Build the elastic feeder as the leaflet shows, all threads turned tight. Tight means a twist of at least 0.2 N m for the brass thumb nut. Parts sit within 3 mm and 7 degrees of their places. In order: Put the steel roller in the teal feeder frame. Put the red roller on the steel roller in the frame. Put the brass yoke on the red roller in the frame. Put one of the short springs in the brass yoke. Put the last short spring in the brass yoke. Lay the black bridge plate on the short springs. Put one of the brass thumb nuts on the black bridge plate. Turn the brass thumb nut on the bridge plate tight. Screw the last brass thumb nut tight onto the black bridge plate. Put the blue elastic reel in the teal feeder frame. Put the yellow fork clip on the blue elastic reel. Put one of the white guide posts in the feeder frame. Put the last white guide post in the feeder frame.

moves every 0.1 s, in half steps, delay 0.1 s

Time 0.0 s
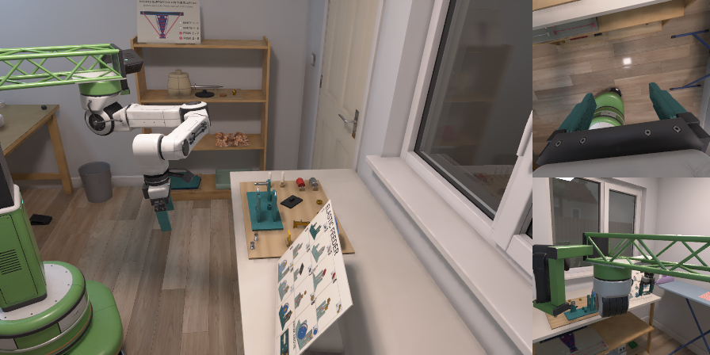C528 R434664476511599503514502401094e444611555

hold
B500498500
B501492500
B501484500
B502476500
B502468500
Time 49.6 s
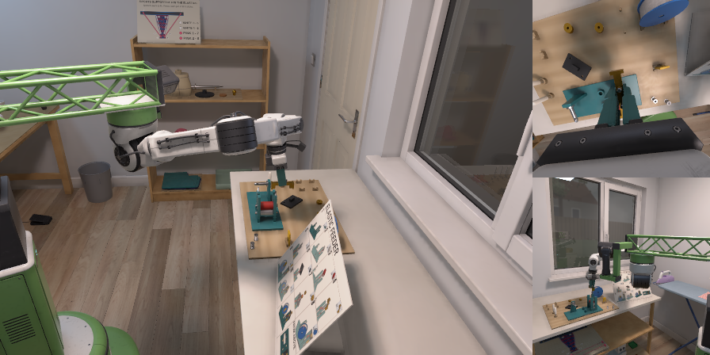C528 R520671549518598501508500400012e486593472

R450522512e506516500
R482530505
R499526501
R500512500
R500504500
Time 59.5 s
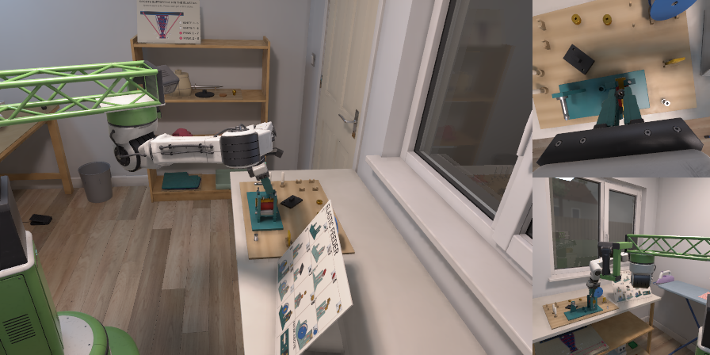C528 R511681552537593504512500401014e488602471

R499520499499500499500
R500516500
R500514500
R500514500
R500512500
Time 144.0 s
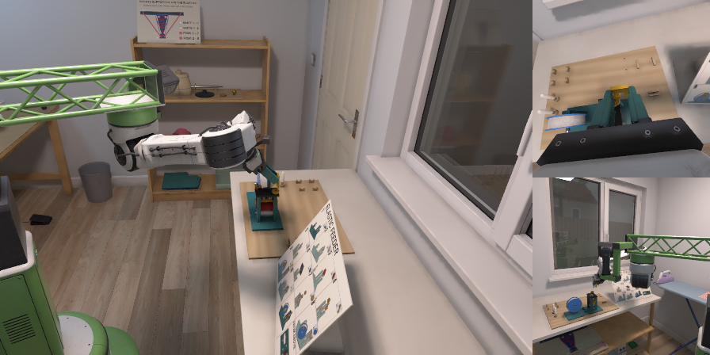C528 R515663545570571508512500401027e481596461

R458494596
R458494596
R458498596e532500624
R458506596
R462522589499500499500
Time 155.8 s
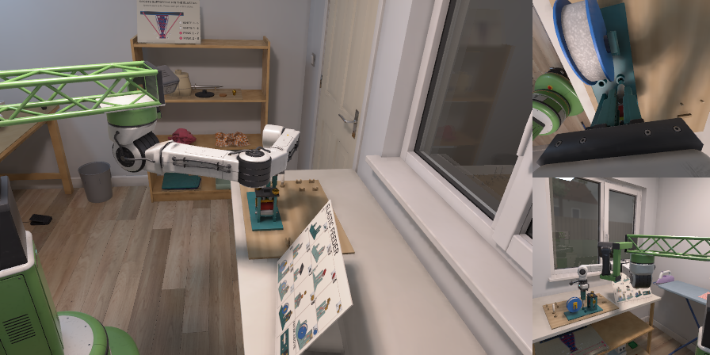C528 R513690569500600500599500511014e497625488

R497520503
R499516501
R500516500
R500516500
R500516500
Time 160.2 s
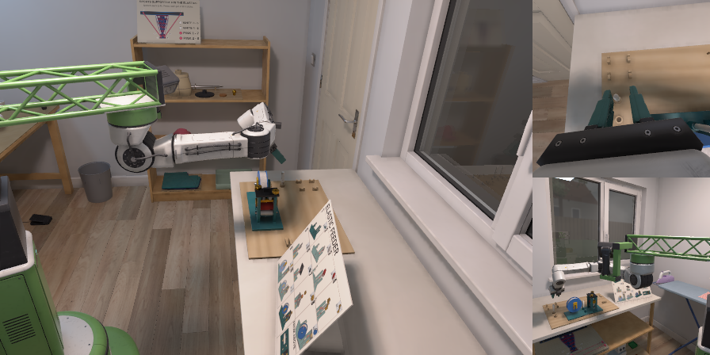C528 R526680619565575506517494402031e496624534

R504534511508522491500
R502536504505514494500
R500532500
R500518500
R500508500
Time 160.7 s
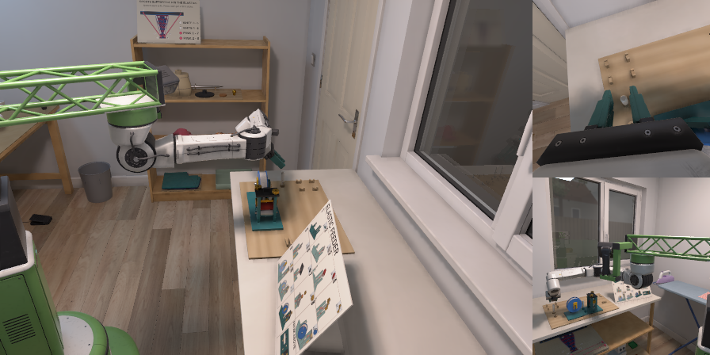C528 R527688622571570499499499400031e494630542

hold
hold
R499500499
hold
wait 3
R504516498501500501500
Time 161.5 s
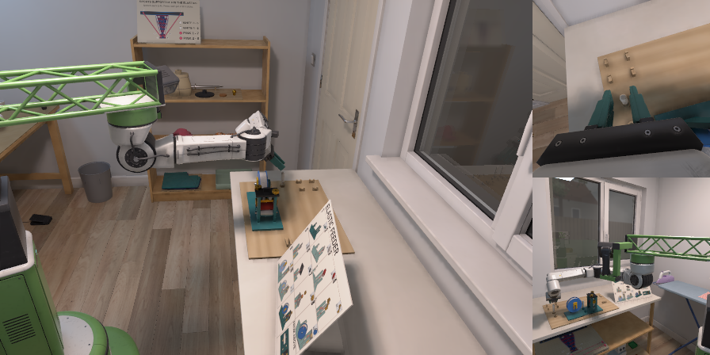C528 R527690622571570499500499400031e494630542

R507532498
R510540498
R507536501
R506530500
R503520500
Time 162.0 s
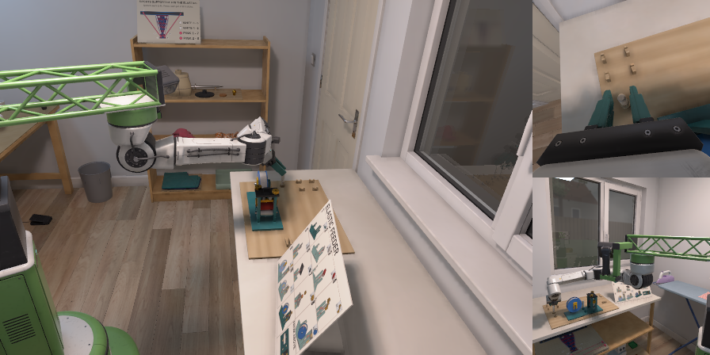C528 R529697622570571500500500400031e493635542

R501510499
hold
hold
R500498500500500500477
hold
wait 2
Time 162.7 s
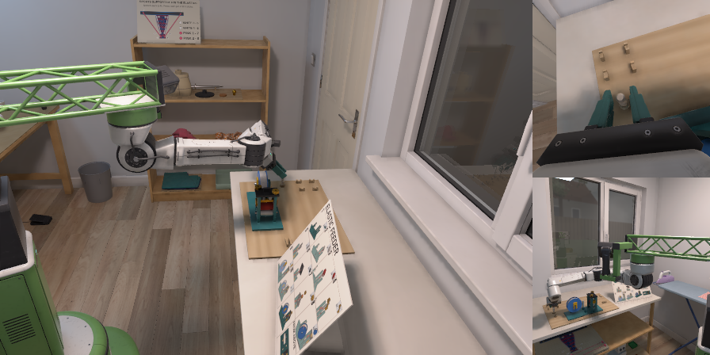C528 R530700622571571500500500400031e493636542

hold
hold
hold
hold
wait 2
R500480500
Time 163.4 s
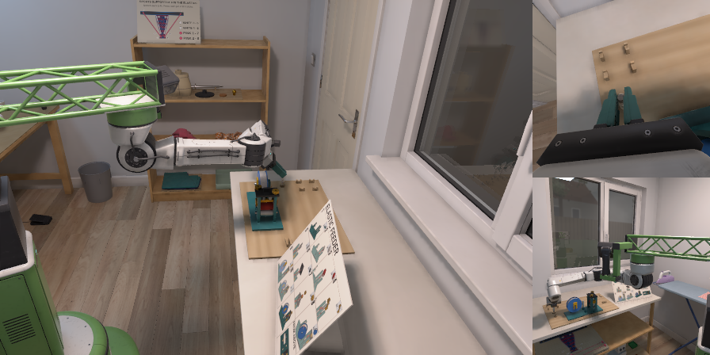C528 R530700622571571500500500400014e493636542

R500460500
R500444500
R499436499
R495420490500498500500
R489410479
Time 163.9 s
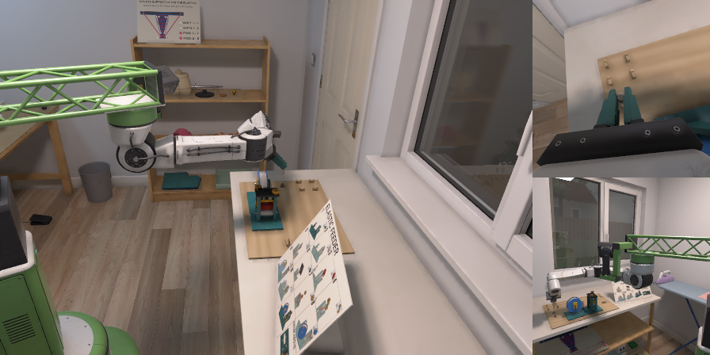C528 R529688622570571500500500400014e494630541

R479416457500498500500
R469432435500496500500
R461444420
R458452415499498501500
R459458413497496500500
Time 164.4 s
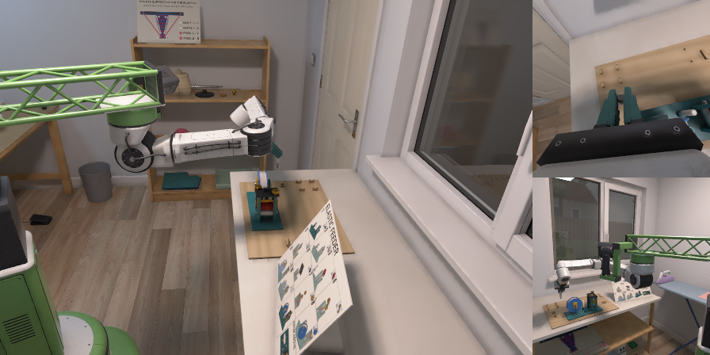C528 R522668607571571503503501400014e498618527

R458460412499496499500e504458420
R456462411500498500500e497444422
R456464411499498501500e492450424
R456472411499496501500e488460423
R456486411500496500500e481450425
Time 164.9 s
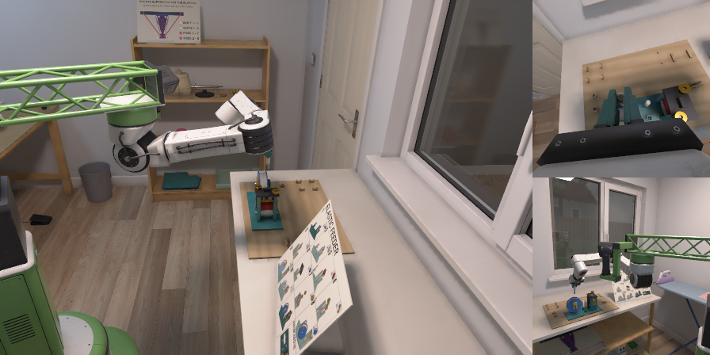C528 R510658583571571505507500400014e498606506

R461522420500496500500e485470436
R469558435499496501500
R484586464
R493598486500498500500
R496596499
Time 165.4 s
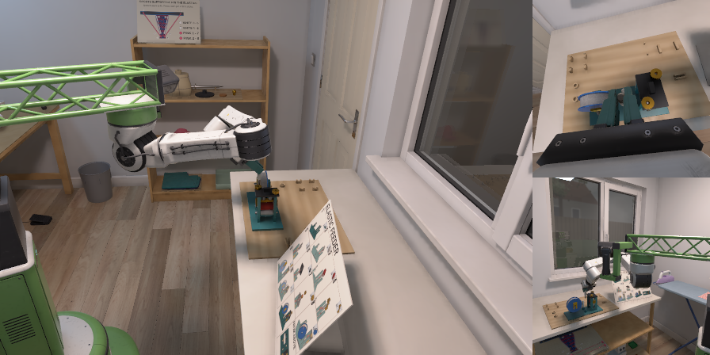C528 R503670568570571507510500401014e496605491

R497584500500498500500
R500564500
R500544500
R499524501
R500510500
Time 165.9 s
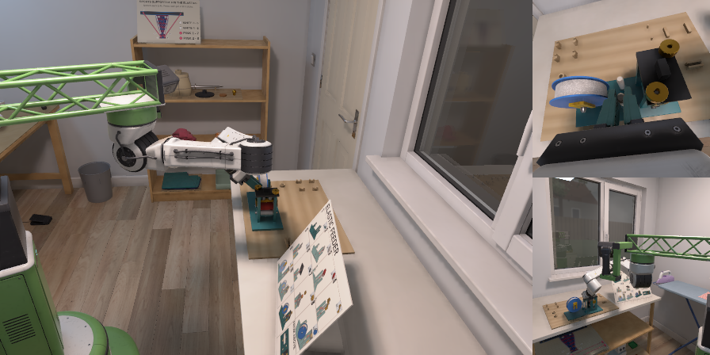C528 R502689567570571508511500401014e498619494

R500504500
Re500496503
hold
hold
R499500499
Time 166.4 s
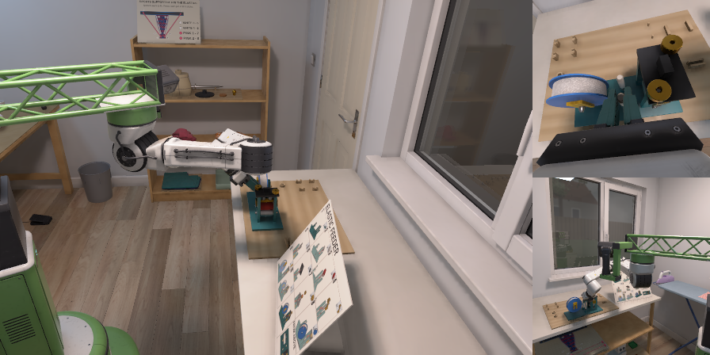C528 R502690568570571508511500401014e498619494

hold
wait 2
R501508499
R501516499
R500520500
R500516500
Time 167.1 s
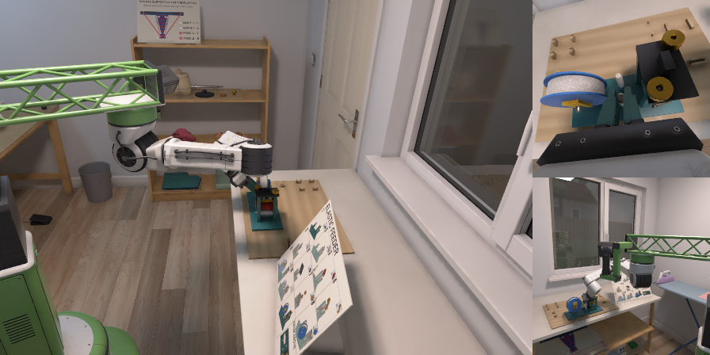C528 R502692567570571508511500401014e498621494

R500516500
R500514500
R500514500
R500514500
R500510500
